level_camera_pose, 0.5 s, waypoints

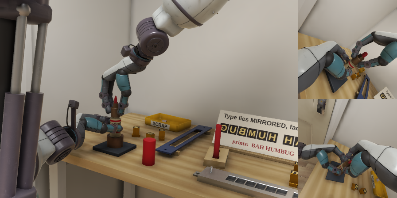R -89 233 971, 1 100 0, -74 0 67, 19, tips 21 39 152, 34 79 154, 8 78 153. L -99 290 968, 82 17 54, 55 -1 -83, 27, tips 22 -33 153, 31 -80 155, 5 -80 154. Base. Camera 366, 1 20 98, 100 -5 0
R478558493501600500426500567019t500500500i500500500m500500500 L475572492582517554555499417027t500500500i500500500m500500500 B500500500

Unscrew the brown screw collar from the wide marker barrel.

R477558493500600500403500526004t501519494i498490497m500493497 L475572492583517554555499416012t502470490i499522492m501510496
